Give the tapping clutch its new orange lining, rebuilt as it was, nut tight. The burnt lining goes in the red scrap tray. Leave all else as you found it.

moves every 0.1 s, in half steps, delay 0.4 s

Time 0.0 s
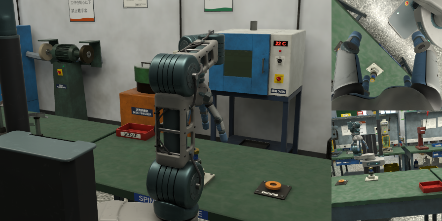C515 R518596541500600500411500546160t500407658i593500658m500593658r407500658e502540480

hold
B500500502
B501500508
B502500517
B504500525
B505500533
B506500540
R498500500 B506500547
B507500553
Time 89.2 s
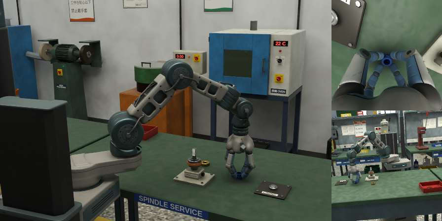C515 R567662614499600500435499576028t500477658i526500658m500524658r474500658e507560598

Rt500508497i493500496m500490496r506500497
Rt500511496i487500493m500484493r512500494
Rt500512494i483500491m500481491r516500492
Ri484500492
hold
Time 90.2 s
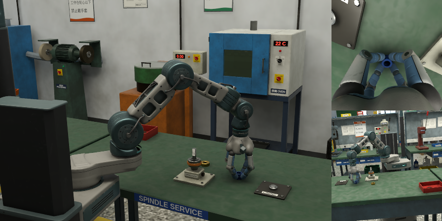C515 R567663614500600500435499576023t500480658i521500657m500522658r479500657e507561598

R486400500
R476398502
R458406503
R439418502
R421438503
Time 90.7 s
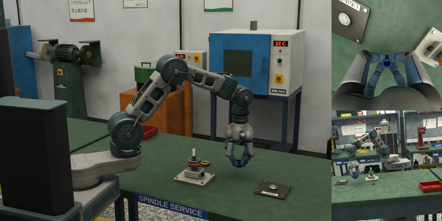C515 R566647614500600501435500576023t500480658i521500657m500522658r479500657e502556596

R405460503
R397482504
R395496503
R399506504
R409512502
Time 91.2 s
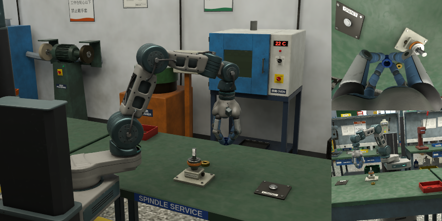C515 R551626615500600501435500576023t500480658i521500657m500522658r479500657e486546594

R438520502
R468524501
R488518502
hold
hold
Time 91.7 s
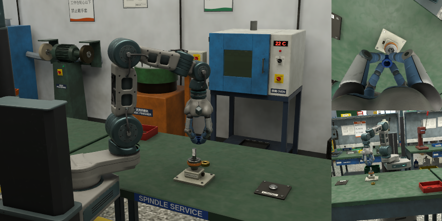C515 R525626616500600501435500576023t500480658i521500657m500522658r479500657e463540590

hold
R502510498
R502520498
R502530498
R502536500
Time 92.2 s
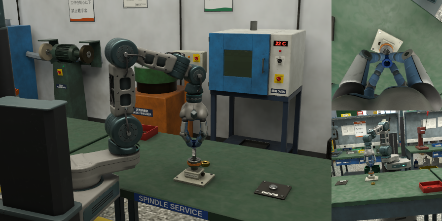C515 R523629616500600500435499576023t500480658i521500657m500522658r479500657e460540590

R500538500
R500532500
R500526500
R500520500
hold
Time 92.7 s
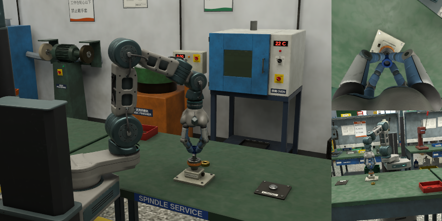C515 R523636616499600500435499576023t500480658i521500657m500522658r479500657e463540591

hold
hold
R500502500500504500500t500508497i489501495m500486494r512501495
R500502500500506500500t500503499i496500498m500495498r504500498
R500500500t500499500i501500500m500501500r499500500
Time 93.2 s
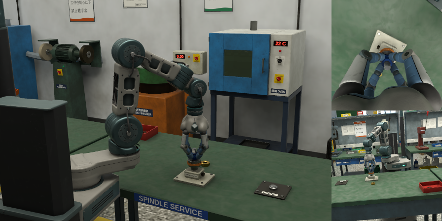C515 R523641616500600500435499576023t500480658i521500657m500522658r479500657e466540592

R500496500t500497500i503500500m500503500r497500500
R500478500500498500500t500495500i505500500m500505500r495500500
R500456502500496500500t500483499i517500499m500516499r483500499
R501436506t500484499i515500500r485500500
R506434515m500510499r490500500
R518462546
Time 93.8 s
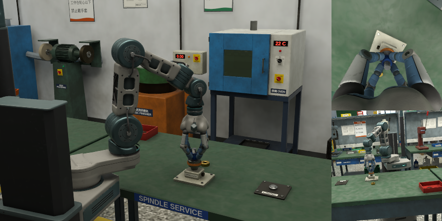C515 R523641616500600501437499578027t500478658i523500658m500524659r477500658e465540592

R531498578
R538526599498498500500
R539540601
R535554594
R532568584
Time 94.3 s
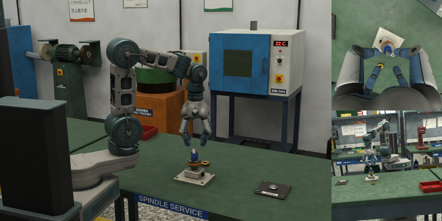C515 R525628620500600501436499577059t500461657i538500658m500539658r462500657e463540592

R524584563
R517590540
R509574519
R503552508
R500526500
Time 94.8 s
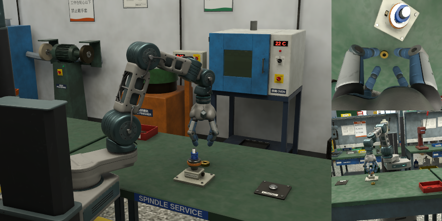C515 R534640644499600499435500576059t500461657i539500658m500539657r462500657e479546609

hold
hold
hold
R500514500t500504500i494500500m500495500r505500500
R502528500
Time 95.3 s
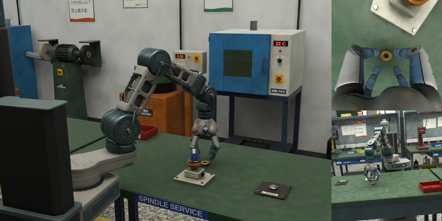C515 R537656650499600500435500576059t500461657i539500658m500539657r462500657e487552616

R502534500t500504500i494500500m500495500r505500500
R502532498t500504500i494500500m500495500r505500500
R500524498t500504500i494500500m500495500r505500500
R500514500t500504500i494500500m500495500r505500500
Rt500504501i494500500m500495500r505500500
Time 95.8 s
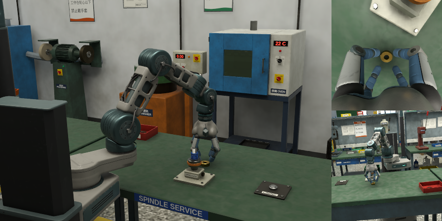C515 R537659650500600500435500576053t500464657i535500658m500536657r465500657e488553617

R500502500t500504501i494500500m500495500r505500500
Rt500505500i500500499m500495500r505500500
Rt500506500m500500499r500500499
Rt500506499i500500499m500501499r499500499
Rt500503498i492500497m500493497r507500497
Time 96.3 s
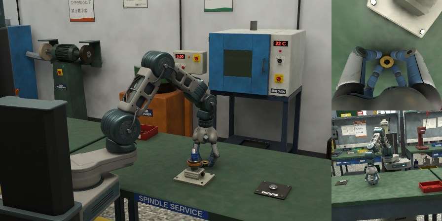C515 R537664650500600500435500576040t500470657i527500658m500529657r472500657e490555618

Rt500507496i484500494m500482493r516500494
Rt500510494i480500491m500476490r521500491
R500496500t500508497i484500494m500481493r516500494
R500478500
R500456500m500481492
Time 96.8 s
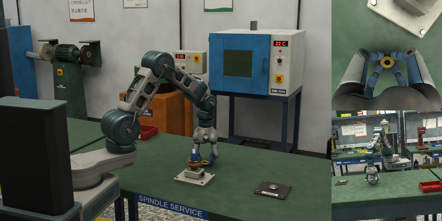C515 R537664650500600500435500576035t500475658i526500657m500529658r472500657e490555618

R500426498500490500500i485501493r516501493
R497404494500478500500t500508496i483501492m500480491r518501492
R494392485500464500500t500510496i481501491m500478490r520501491
R490392473500452500500t500511495i479501490m500476489r522501490
R482402454500446500500i478501489m500475488r523501489
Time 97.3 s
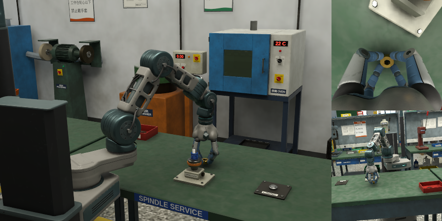C515 R537660650500600500435500576033t500476657i525500657m500527658r474500657e488553617

R474418437500444502500i478501489r523501489
R464446417498446502500i478502489m500476489r523502489
R460476403498446502500i478502489r523502489e445482434
R460496401500454502500i478502489r523502489
R463506409500464500500i478502489r523502489
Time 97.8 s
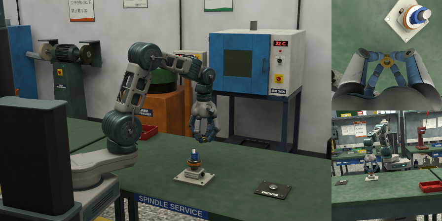C515 R535634644501600500413500550032t500476656i525500657m500527658r474500657e477545606

R473518435498478500500i478502489r523502489
R484524464i478502489r523502489
R494518487498498502500i478502489r523502489
Ri478503489r523503489
Ri478503489r523503489
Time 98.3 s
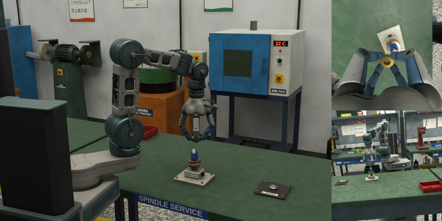C515 R525627621500600501400500508032t500476656i525500657m500527658r474500657e463540588

Ri478503489r523503489
R500500502i478503489r523503489
R502506500i478503489r523503489
R502512500i478503490r523503489
R502516500i478503490r523503489
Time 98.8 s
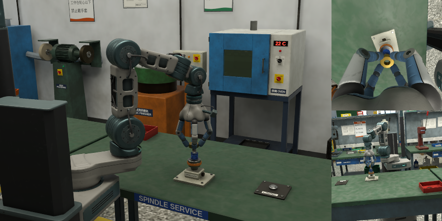C515 R523630616500600500400500504032t500476656i525500657m500527658r474500657e462540586

R502516500i478504489r523504489
R502514500t500510496i478504489r523504489
R500512500i478504489r523504489
Ri478504489m499476488r523504489
Ri478504489r523504489
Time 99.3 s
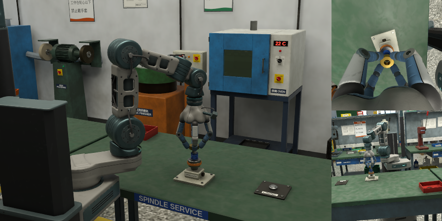C515 R523633616500600500400500504032t500476656i524500657m500527658r474500657e463540587

Ri478504489r523504489
Ri478504489r523504489
R500502500500508498500t500510496i478504489r523504489
R500502500500546498500i478504489r523504489
R500502500500588500500i478504489m499476489r523504489
R500502500500610500500i478504489r523504489
R500502502500614500500i478504489m499476489r523504489
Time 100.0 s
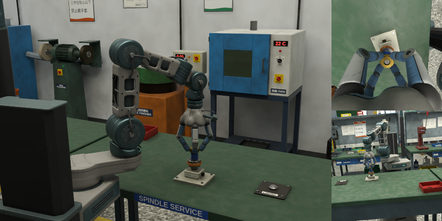C515 R523635616499600500400499504032t500476657i524500657m500527658r474500657e465540587

R500502502500616500500t500509496i478504489m499476489r523504489
R500502502500616500500i478504489m499476489r523504489
R502502502500616498500i478504488r523504488
R503502504498614498500i478504488r523504488
R503502504498614500500i478505489m499476489r523505489
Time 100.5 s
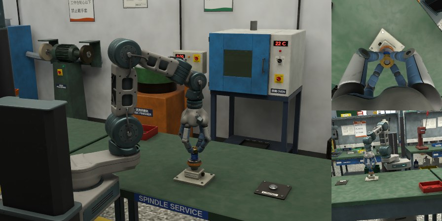C515 R523635615500600500428500570032t500476657i525500657m500527658r474500657e463540591

R502502502500614500500i478505489m499477489r523505489
R502502502500616500500i478505489m499477489r523505489
R504502501500616500500i478505489m499477489r523505489
R504502501500616500500i478505489m499477489r523505489
R504502501500614498500i477505489r523505489
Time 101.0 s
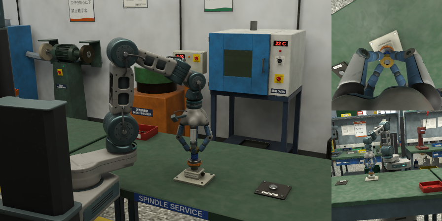C515 R523635616500600500524500597032t500476657i525500657m500527658r474500657e460540596

R504502501500614498500i478505489r523505489
R504502499500616500500i478505489r523505489
R504502499500616500500i478505489m499477489r523505489
R504502499500616500500i478505489r523505489
R504502497500616500500t500509497i478505489m499477489r523505489
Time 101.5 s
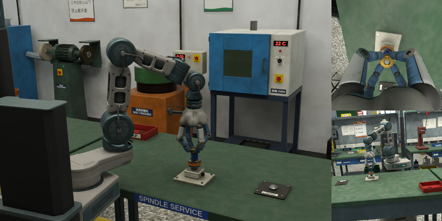C515 R523635616500600500596500528032t500476657i525500657m500527658r474500657e459541601

R502502498500616500500i478505489m499477489r523505488
R502502498500616500500i478505489m499477489r523505489
R502502498500616500500i478505489m499477489r523505488
R502502498500614500500i478505489m499477489r523505488
R500502498500614500500i478505489m499477489r523505488
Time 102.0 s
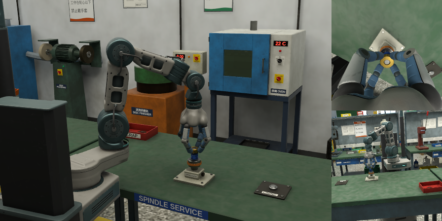C515 R523635616500600500573500431032t500475657i525500657m500527658r474500657e458541605

R499502496500616500500i478505489m499477489r524505488
R499502496500608500500i478505489m499477489r523505488
R498502498500570500500i478505489m499477489r523505488
Rt500508496i478505489m499477489r523505488
R498502498i478505489m499477489r523505488
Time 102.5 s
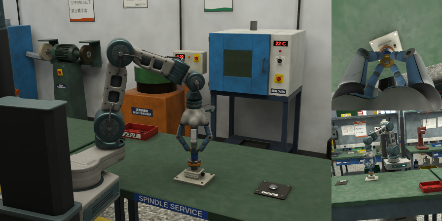C515 R523635616500600500478500403032t500476657i525500657m500527658r474500657e457542608

Ri478505488m499477489r523505488
Rt500506498i483503492m500482492r518503492
R498504498500498500500t500502500i494501498m500494498r506501498
R498502498500494500500t500499500i501500500m500501500r499500500
R498502498500490502500t500497500i503500500m500503500r497500500
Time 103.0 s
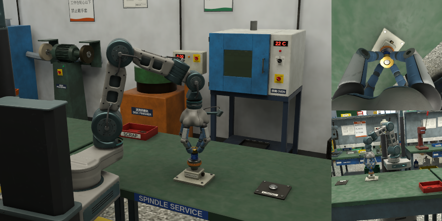C515 R523635616500600500432500426032t500475657i525500657m500527658r474500657e457542609

R498504498500480502500t500495500i505500500m500505500r495500500
R500502500500444500500t500493500i507500500m500506500r494500500
R500500500500404498500i505500500m500504500r496500500
R500500500500382500500t500498500
R500500500500378500500
R500500500500378500500
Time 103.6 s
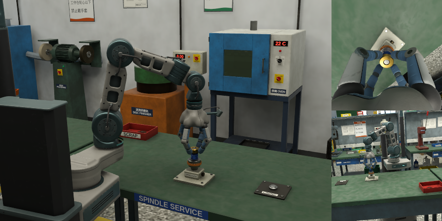C515 R523636616500600500442500418041t500471657i529500657m500531658r470500657e457542608

R500498500500378500500
R500498500500378500500m500499500
R500500500500380500500
R500500500500380500500
R500500500500378500500
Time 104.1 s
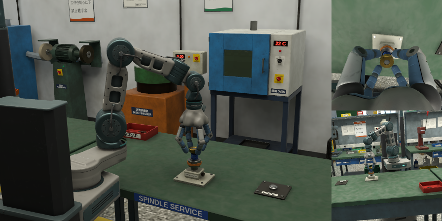C515 R523636616500600500544500410047t500467657i533500657m500534658r467500658e458541606

R500500500500378502500
R502500500500380500500
R500500500500380500500
R500500500500378500500
R500500500500378500500
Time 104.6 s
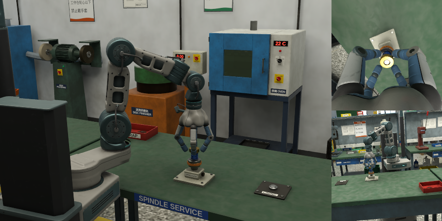C515 R523636616500600500600500500047t500467657i533500657m500533658r467500657e458541603

R500500500500378500500
R500500498500380500500
R500500498500380500500
R500500500500378500500
R500500500500378500500
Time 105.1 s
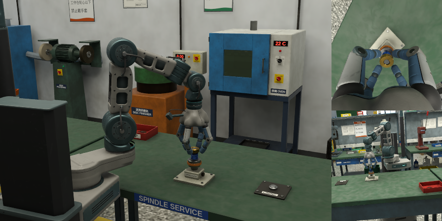C515 R523636616500600500544500590047t500467657i533500657m500533658r467500657e460541598

R500500500500380500500
R500500500500380500500
R500498500500378500500
R500498500500386500500
R500500500500428500500
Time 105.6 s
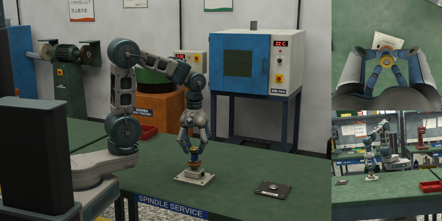C515 R523636616500600500439500579047t500467657i533500657m500533658r467500657e462540593

hold
hold
hold
Rt500506500i494500500m500493500r506500500
R500500500500506500500t500512500i488500500m500487500r512500500
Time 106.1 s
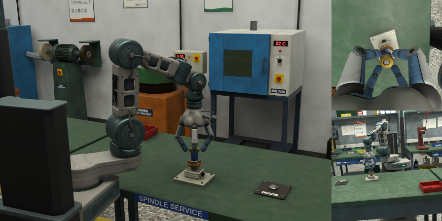C515 R523636616500600500400500504047t500467657i533500657m500533658r467500657e464540587

R500500500500510500500t500512500i488500500r512500500
R500500500500518500500t500501499i497500499m500496498r503500499
R500500500500556500500t500505496i492500495m500489494r510500495
R500502500500598500500t500511493i484500491m500481489r517500490
R500500500500618500500t500510495i487500493m500484492r515500492
R500498500500622500500t500510496i485500493m500483492r516500492
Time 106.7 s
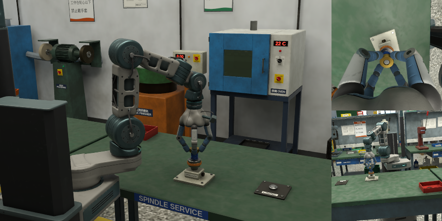C515 R523636616500600500400500508033t500474659i526500658m500526659r473500659e464540587

R500498500500622500500t500511495i483500492m500481490r518500491
R500498500500622500500t500512495m500480490r519500491
R500498500500622500500
R500498500498622500500
R500498500498620500500
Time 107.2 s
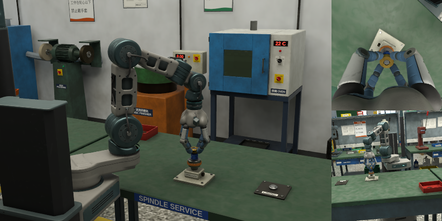C515 R523636616500600500438499579031t500475656i525500656m500525657r474500657e462540592

R500498500500620500500
R500498500500622500500
R500498500500622500500
R500498500500622500500
R500498500500622500500
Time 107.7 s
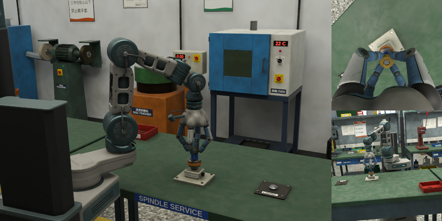C515 R523636616500600500543500590031t500475656i525500656m500525657r475500657e460540597

R500498500500622500500
R500498500500620500500
R500498500500620500500
R500498498500622500500
R500498500500622500500
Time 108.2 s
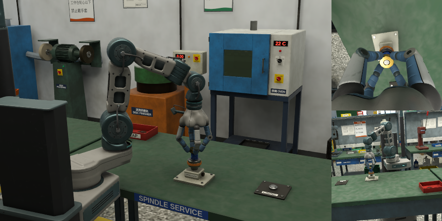C515 R523636616500600500600500501031t500475656i525500656m500525657r475500657e459541602

R500498500498622500500
R500498500500622500500
R500498500500622500500
R500498500500622500500
R500498500500614500500
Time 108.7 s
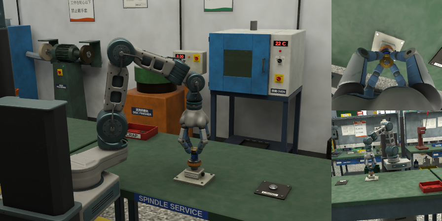C515 R523636616500600500545500411031t500475656i525500656m500525657r475500657e458541606

R498498500500572500500
hold
R500498500500504500500t500509496i486500494m500483492r516500493
Rt500507497i489500495m500486494r513500494
hold
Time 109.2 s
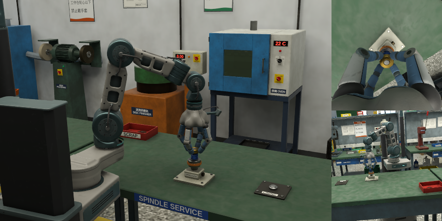C515 R523636616500600500441500419031t500475656i525500656m500525657r475500657e458542608

hold
hold
R500496500
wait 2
R500496500500496500500t500504499i494500498m500493497r507500498
R500496500500494500500t500499500i501500500m500499500r501500500
R500496500500492500500t500498500i502500500m500502500r498500500
R500498500500482500500t500496500i504500500m500504500r496500500
